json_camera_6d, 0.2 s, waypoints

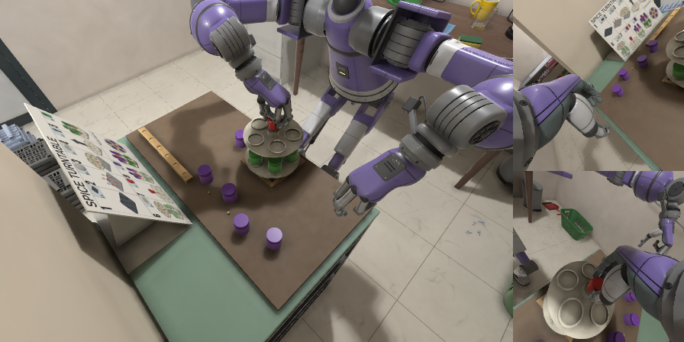R 46 -137 694, 2 61 79, 88 37 -31, 26, tips 15 25 124, 24 67 125, 7 67 125, -10 40 63. L 197 62 514, 2 62 79, 94 -28 20, 50, tips 15 -14 125, 24 -79 126, 7 -80 126, -10 -41 66. Base. Camera 652, -3 -62 -79
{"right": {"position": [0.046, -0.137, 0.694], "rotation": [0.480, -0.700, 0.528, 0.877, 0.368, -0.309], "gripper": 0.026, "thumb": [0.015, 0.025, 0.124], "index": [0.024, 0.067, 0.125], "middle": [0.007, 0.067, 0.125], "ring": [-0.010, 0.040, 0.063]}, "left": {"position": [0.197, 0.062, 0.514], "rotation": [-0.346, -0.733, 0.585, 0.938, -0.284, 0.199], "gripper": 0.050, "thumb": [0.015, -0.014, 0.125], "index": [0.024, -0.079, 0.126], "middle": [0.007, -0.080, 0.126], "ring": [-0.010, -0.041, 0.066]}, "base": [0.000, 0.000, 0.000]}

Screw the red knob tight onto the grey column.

{"right": {"position": [0.045, -0.137, 0.694], "rotation": [0.819, -0.468, 0.333, 0.573, 0.635, -0.518], "gripper": 0.012, "thumb": [0.017, 0.046, 0.118], "index": [0.022, 0.056, 0.122], "middle": [0.006, 0.054, 0.121], "ring": [-0.010, 0.040, 0.061]}, "left": {"position": [0.197, 0.062, 0.515], "rotation": [-0.346, -0.733, 0.586, 0.938, -0.285, 0.198], "gripper": 0.050, "thumb": [0.015, -0.014, 0.125], "index": [0.024, -0.080, 0.126], "middle": [0.007, -0.080, 0.126], "ring": [-0.010, -0.041, 0.066]}, "base": [0.000, 0.000, 0.000]}
